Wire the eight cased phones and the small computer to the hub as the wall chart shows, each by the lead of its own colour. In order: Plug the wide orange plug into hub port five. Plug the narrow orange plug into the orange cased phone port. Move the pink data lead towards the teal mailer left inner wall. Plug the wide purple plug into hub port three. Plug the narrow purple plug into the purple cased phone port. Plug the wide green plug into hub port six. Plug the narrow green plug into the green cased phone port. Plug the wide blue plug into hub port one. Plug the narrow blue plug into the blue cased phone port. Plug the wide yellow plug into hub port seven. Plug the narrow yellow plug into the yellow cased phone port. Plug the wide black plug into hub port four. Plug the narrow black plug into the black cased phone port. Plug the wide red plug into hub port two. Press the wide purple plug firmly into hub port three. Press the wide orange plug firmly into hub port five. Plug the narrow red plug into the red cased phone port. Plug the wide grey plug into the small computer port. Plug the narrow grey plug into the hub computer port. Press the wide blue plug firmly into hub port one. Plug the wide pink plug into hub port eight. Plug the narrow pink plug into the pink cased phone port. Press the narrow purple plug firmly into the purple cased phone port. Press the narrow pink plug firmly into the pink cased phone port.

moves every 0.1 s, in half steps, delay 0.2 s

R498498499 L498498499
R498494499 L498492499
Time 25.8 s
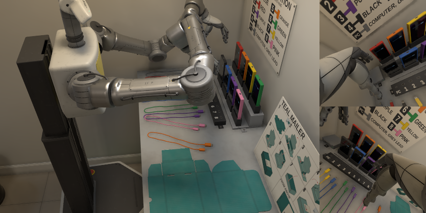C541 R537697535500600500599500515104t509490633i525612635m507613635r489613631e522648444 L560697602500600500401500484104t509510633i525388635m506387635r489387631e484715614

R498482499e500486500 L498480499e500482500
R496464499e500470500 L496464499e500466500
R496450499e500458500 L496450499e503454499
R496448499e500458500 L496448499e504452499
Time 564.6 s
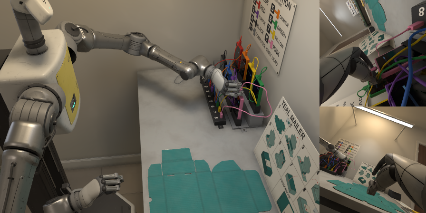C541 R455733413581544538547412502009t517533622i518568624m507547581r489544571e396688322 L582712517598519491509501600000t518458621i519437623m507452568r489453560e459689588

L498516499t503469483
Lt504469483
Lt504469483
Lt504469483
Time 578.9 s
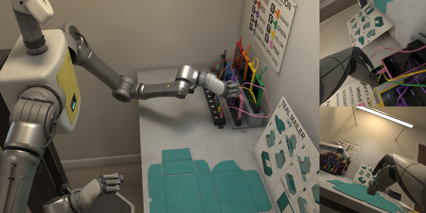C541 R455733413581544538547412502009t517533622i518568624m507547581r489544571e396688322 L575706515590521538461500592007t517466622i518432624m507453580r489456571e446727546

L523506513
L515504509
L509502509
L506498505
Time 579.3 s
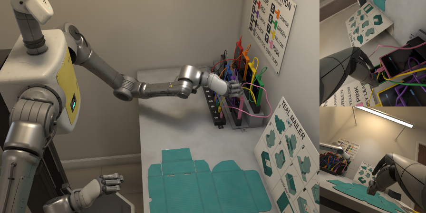C541 R455733413581544538547412502009t517533622i518568624m507547581r489544571e396688322 L578707516590521538461500592007t517466622i518432624m507453580r489456571e448726546

L503498504
hold
hold
Lt500498500i500503500
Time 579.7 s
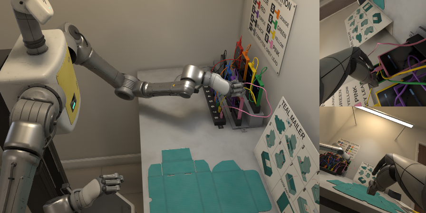C541 R455733413581544538547412502009t517533622i518568624m507547581r489544571e396688322 L580708517590521538461500592007t517466622i518432624m507453580r489456571e449725546

Lt501495500i501506500
Lt501495500
Lt500498499i500502499
Lt501491497i501509496m500500499r500500498
Lt500498500i500502500m500499500r500501500
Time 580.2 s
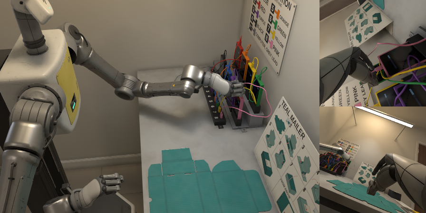C541 R455733413581544538547412502009t517533622i518568624m507547581r489544571e396688322 L580708517590521538461500592000t518461623i519437624m507453580r489456571e449725546

Lt500494498i501506497m500500499r500500499
Lt500494498i501507497m500500497r500499497
Lt500497499i501504498r500500497
Lt500497500m500500497r500500497
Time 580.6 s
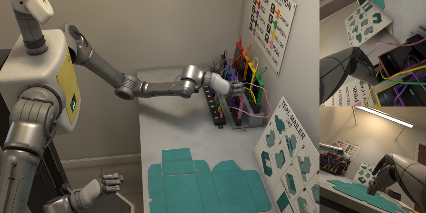C541 R455733413581544538547412502009t517533622i518568624m507547581r489544571e396688322 L580708517590521538461500592000t518458621i519441622m507453579r489457570e449725546

L496500503t500496499i500503499m500500497r500500497
L496504503t500495499i500504499m500500497
L498506504t500497499m500500497r500500497
L500508504t500498499i500503499m500500497r500499497
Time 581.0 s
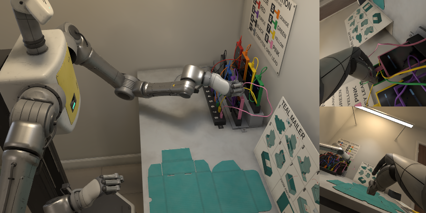C541 R455733413581544538547412502009t517533622i518568624m507547581r489544571e396688322 L580708517590521538461500592000t518457622i519442623m507453575r489456566e449725546

L500510504t500499499i500502499m500499498r500499498
L498512504i500501500m499499500r500499500
L498514504t500499500m499500502r500500502
L500516504m500500503r500501503
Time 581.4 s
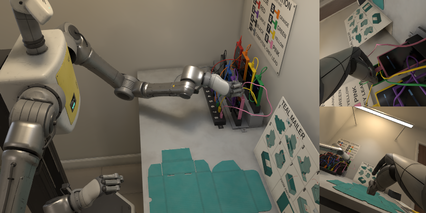C541 R455733413581544538547412502009t517533622i518568624m507547581r489544571e396688322 L580709517590520538461500592000t518457622i519442623m507453572r489455563e449725546

L502518505t499500500i500500501m500500503r500501503
Lm500500503r500501503
hold
Lm500500502r500500502
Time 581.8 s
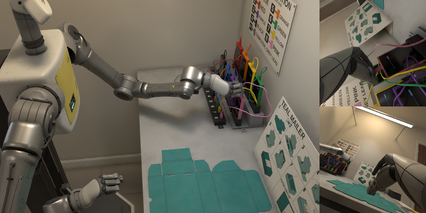C541 R455733413581544538547412502009t517533622i518568624m507547581r489544571e396688322 L580709517590520538461501592000t518457622i519442623m507453575r489456566e449725546

hold
L500516504i500499500m500500502
L500506504t500503500i500497500r500500501
L498498504t499507500i499493500m500500502r500500502
L498496504t499510500i499491500m500500502r500500502
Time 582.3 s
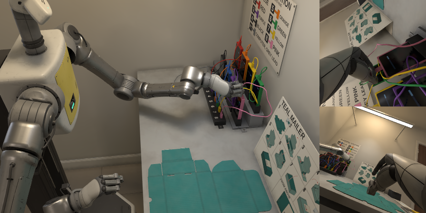C541 R455733413581544538547412502009t517533622i518568624m507547581r489544571e396688322 L580709517590520538461501592000t518457622i519441623m507453577r489456569e449725546

L496494503i499492500m500500502r500500502
Li499495500
hold
hold
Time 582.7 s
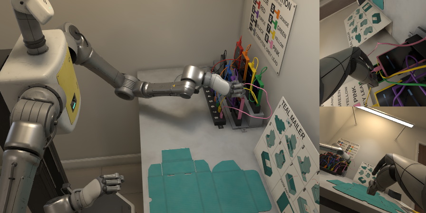C541 R455733413581544538547412502009t517533622i518568624m507547581r489544571e396688322 L580708518590521538461500592008t517466622i518432623m507453580r489456571e449725547

L497498501i500501500
L487496499
L475492493
L460486486
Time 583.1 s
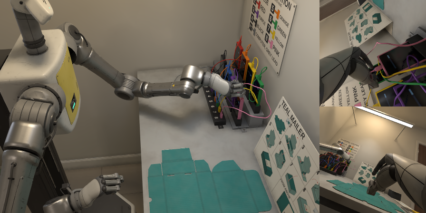C541 R455733413581544538547412502009t517533622i518568624m507547581r489544571e396688322 L580708517590521538461500592009t517467622i518431623m507453580r489456571e449725547

L449482483
L440478483499500497500e467522489
L433480488494502495500e455526492
L413490501482508487500e421538509
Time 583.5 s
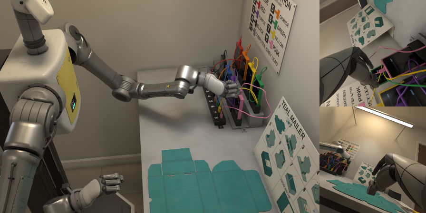C541 R455733413581544538547412502009t517533622i518568624m507547581r489544571e396688322 L571705514590521538461500592009t517467622i518431623m507453580r489456571e443729546

L393504516472512480500e383546523
L380512521463514480500e361544519
L378514516459514483500e359536509
L380516510456512486500e358526502
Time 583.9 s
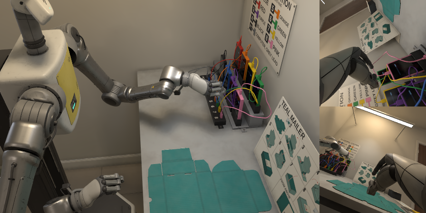C541 R455733413581544539547412502009t517533622i518568624m507547581r489544571e396688322 L552704514594517530467518593009t517467622i518431623m507453580r489456571e421738549

L381520509454510490500
L384520512452508493500
L384524517451506497500
L387528520452506500500
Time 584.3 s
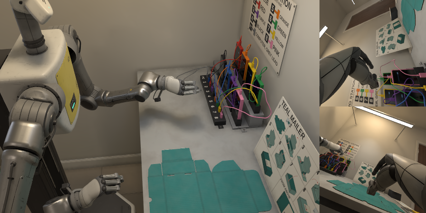C541 R455733413581544538547412502009t517533622i518568624m507547581r489544571e396688322 L530707515597516518477545586009t517467622i518431623m507453580r489456571e399741549

L390534524453506502500
L392540527451504506500
L393544530452504508500
L393548530453502511500
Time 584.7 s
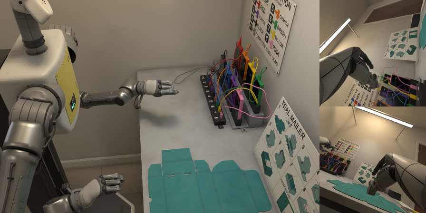C541 R455733413581544539547412502009t517533622i518568624m507547581r489544571e396688322 L507713518598520507480572567009t517467622i518431623m507453580r489456571e370739548

L394552532457502513500
L394552532457502515500
L395550531458502518500
L392544529458500520500e410418533
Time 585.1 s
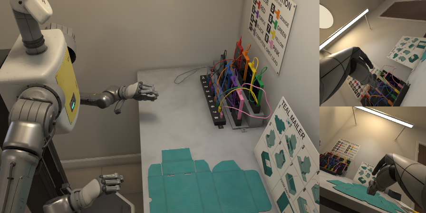C541 R455733413581544539547412502009t517533622i518568624m507547581r489544571e396688322 L482724524595530495474589537009t517467622i518431623m507453580r489456571e340724553

L391536526459500521500e417412536
L397524522462500520500e428412531
L410514518467500518500e441418523
L431506512474500512500e457434517
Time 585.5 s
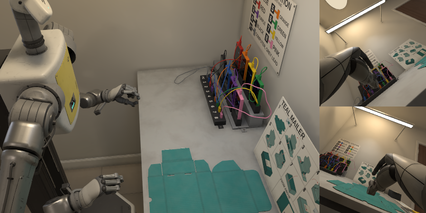C541 R455733413581544538547412502009t517533622i518568624m507547581r489544571e396688322 L461732529591539486463592513009t517467622i518431623m507453580r489456571e326711558

L452500508482500509500
L475500506490500507500
hold
hold
